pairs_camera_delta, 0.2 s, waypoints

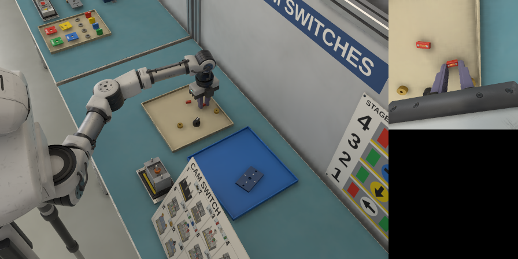R 39 -103 1547, 0 63 77, 85 -41 34, 21. Base. Camera 1153, 0 -63 -77

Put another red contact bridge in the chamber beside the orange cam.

position x=-8 y=-13 z=-43 grip=-3 | base forward=+1 left=-1 turn_left=+0.0
